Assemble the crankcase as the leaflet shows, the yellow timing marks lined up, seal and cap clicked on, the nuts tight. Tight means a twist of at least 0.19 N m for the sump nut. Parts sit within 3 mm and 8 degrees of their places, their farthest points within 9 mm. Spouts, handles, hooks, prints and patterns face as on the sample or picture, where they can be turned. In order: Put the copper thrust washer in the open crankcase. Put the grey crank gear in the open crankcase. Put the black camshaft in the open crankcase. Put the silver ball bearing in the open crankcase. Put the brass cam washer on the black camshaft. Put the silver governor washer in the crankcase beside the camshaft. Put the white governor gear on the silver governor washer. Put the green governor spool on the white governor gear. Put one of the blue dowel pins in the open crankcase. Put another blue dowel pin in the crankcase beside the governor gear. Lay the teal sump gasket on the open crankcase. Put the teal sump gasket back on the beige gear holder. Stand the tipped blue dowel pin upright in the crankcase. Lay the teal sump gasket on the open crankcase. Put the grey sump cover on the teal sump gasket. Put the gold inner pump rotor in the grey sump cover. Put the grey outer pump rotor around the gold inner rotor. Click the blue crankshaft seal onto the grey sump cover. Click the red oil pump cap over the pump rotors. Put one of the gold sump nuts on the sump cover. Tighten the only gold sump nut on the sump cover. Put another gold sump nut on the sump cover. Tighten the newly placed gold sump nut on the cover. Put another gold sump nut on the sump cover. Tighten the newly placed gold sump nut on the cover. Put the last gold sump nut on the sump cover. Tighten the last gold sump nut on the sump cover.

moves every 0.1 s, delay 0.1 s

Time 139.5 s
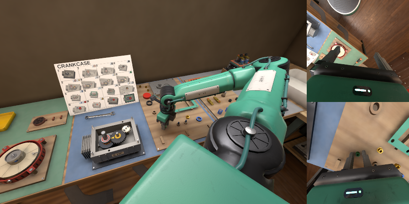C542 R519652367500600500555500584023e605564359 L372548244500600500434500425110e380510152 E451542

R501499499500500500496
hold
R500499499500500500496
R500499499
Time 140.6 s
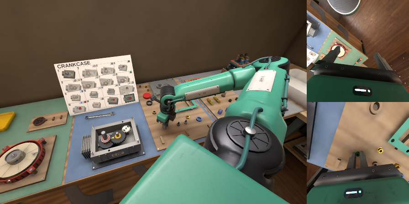C542 R519652367501600500555500584013e605564359 L372548244500600500434500425110e380510152 E451542

R496484498
R493474497
R489467496
R478465493
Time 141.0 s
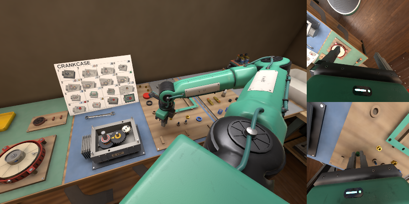C542 R516642366500600500555500584013e605564359 L372547244500600500434500425110e380510152 E451542

R468469490
R459476488e460493530
R454482487e451490531 Le500497500
R452487486e446490530
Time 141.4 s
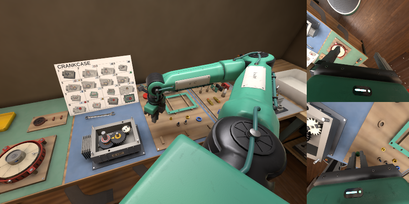C542 R502633362501600500555500584013e596564367 L372548244500600500434500425110e380511152 E451542

R453491485e445492526
R452495485e443493523
R453499486e443494519
R460504488
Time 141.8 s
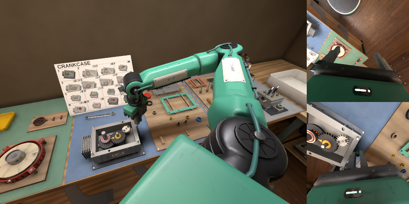C542 R479630356501600500555499584013e567559380 L372548244500600500434500425110e381510152 E451542

R469507490
R481506493
R490504496
hold
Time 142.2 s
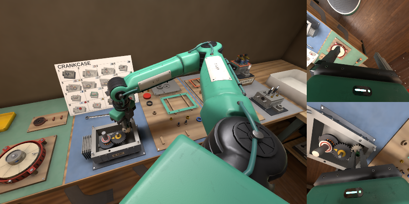C542 R470633354501600500555499584013e556559382 L372548244500600500434500425110e381510152 E451542

R500500500
hold
hold
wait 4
R501502499
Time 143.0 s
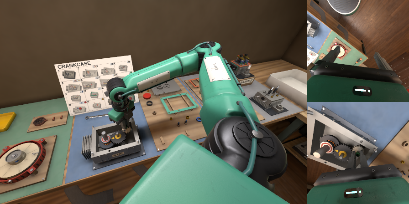C542 R470633354501600500555500584013e556560383 L372548244500600500434500425110e381510152 E451542

R501505499
R501506500
R501506500
R501506499
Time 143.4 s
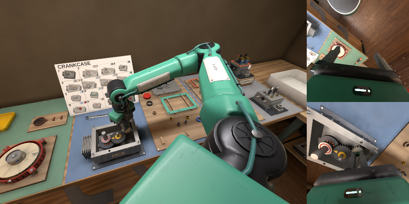C542 R470635354501600500555500584013e556560383 L372548244500600500434500425110e381510152 E451542

R500505499
hold
hold
R501500500500500500513
hold
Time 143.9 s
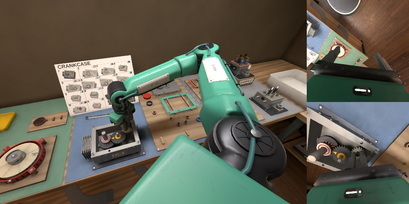C542 R470637354501600500555500584013e555561383 L372548244500600500434500425110e381510152 E451542

hold
hold
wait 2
R502493499
R503485500
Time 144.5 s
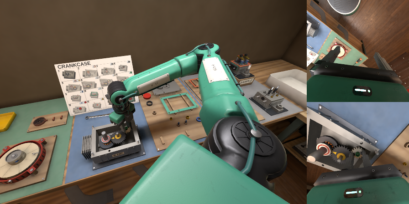C542 R470637354501600500555499584026e555561383 L372548244500600500434500425110e381510152 E451542

R507477501
R513475502
R523480504
R533489507
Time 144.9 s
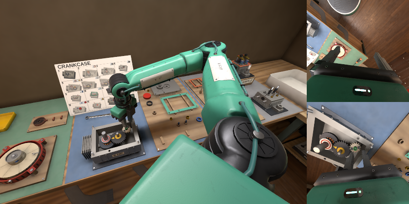C542 R474628355501600500555500584026e560559382 L372548244500600500434500425110e381510152 E451542

R542500509
R547507511
R549513511
R549515511
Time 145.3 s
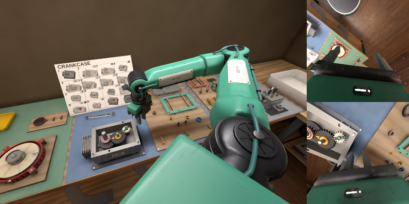C542 R493630359500600500555500584026e584561373 L372548244500600500434500425110e381510152 E451542

R549515511
R548515511
R548515511
R548515511e542505463
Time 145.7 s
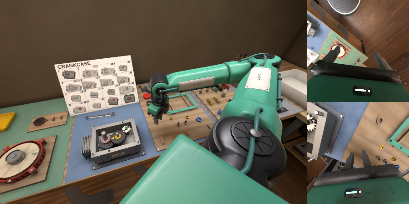C542 R514636364500600500555500584026e605564360 L372548244500600500434500425110e380510152 E451542

R547515510e539506462
R545514510501500500500e534505463
R540512509
R533510507
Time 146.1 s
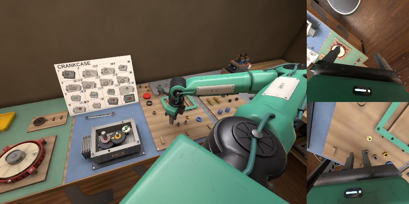C542 R532642368500600500555500584026e619566344 L372548244500600500434500425110e380510152 E451542

R522506505
R512503503
R505501501
hold
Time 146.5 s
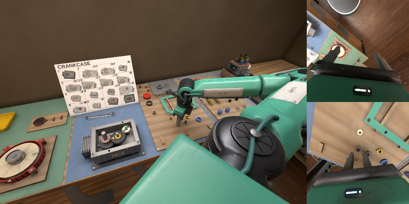C542 R538645370500600500555500584026e623565339 L372548244500600500434500425110e380510152 E451542

hold
hold
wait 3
R498505500
R496512501
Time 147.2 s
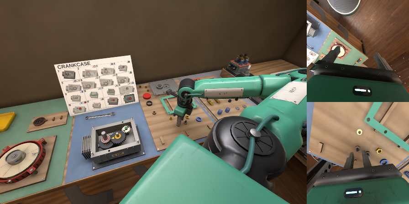C542 R538645370500600500555499584026e622565340 L372548244500600500434500425110e380510152 E451542

R496513501
R498510500
R500505500
R501501499
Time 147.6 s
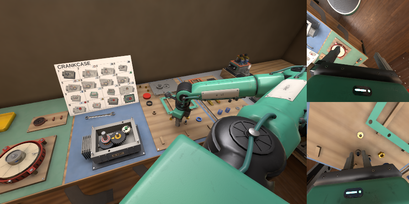C542 R537650370501600500555499584026e621565343 L372548244500600500434500425110e380510152 E451542

hold
hold
R500499499500500500474
hold
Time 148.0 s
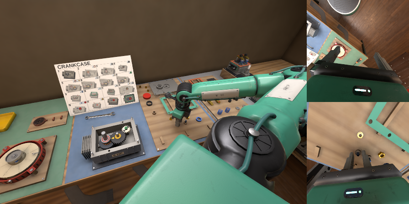C542 R537650371501600500555499584022e620565343 L372548244500600500434500425110e380510152 E451542

hold
hold
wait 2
R500491499
R498481498
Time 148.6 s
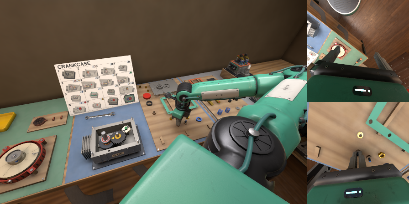C542 R537650371501600500555500584006e620565343 L372548244500600500434500425110e380510152 E451542

R494470495e503505496
R488463491
R477464486
R466472479
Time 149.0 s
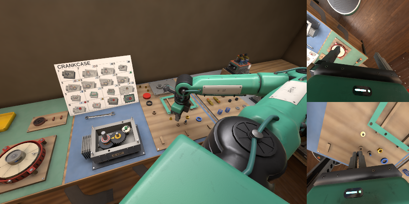C542 R532635368500600500555499584006e620566343 L372548244500600500434500425110e380510153 E451542

R458481475
R454487472
R452492471
R452494470
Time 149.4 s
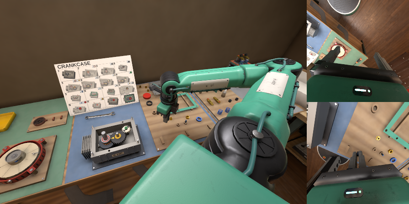C542 R513629357501600501555499584006e605564360 L372548244500600500434500425110e380510152 E451542

R452495470
R452495470e436491537
R452495471e430489533
R452495471e430490528
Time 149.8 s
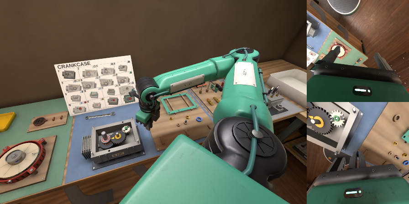C542 R493628345501600501555499584006e578561376 L372548244500600500434500425110e381510152 E451542

R452496470e428494522
R452496471e428494516
R452498472e428496510
R453501471e430497505
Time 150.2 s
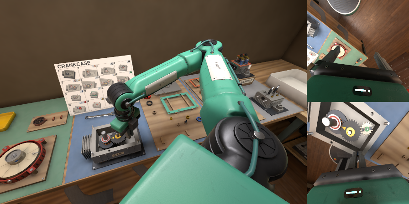C542 R472627333501600501555499584006e548558383 L372548244500600500434500425110e381510152 E451542

R460506475
R467508480
R479508486
R489505492
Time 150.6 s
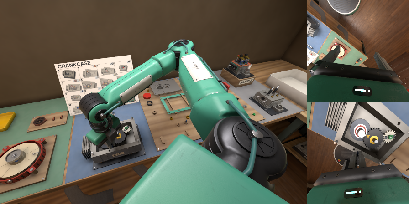C542 R458629325501600501555499584006e528558383 L372548244500600500434500425110e381510152 E451542

R496502497
hold
hold
hold
hold
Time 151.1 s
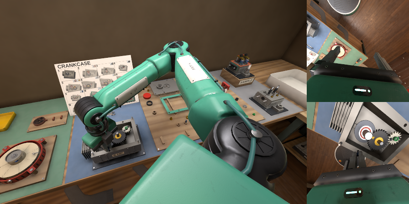C542 R456630324500600501555499584006e526559383 L372548244500600500434500425110e381510152 E451542

hold
R502499500
R502499501
hold
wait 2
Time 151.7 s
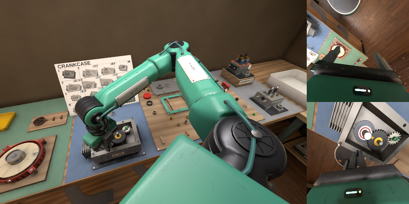C542 R457630324500600501555499584006e526559383 L372548244500600500434500425110e381510152 E451542

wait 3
R501502499
R501504499
R501505499
R501505500
R501505500
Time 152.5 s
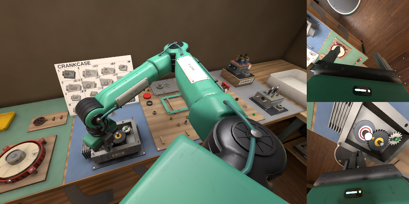C542 R456632324500600501555499584006e526560383 L372548244500600500434500425110e381510152 E451542

R501505500
hold
hold
hold
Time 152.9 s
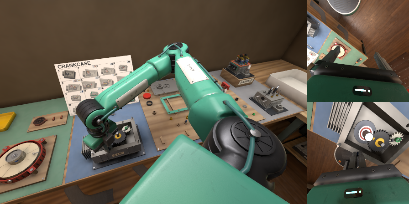C542 R456633325500600501555499584006e526561383 L372548244500600500434500425110e381510152 E451542

R501503500500500500510
hold
hold
hold
R502496499
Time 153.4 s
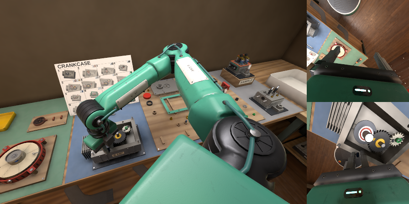C542 R456634324501600501555499584016e526561383 L372548244500600500434500425110e381510152 E451542

R502491499
R501488499
R501489500
R501493500
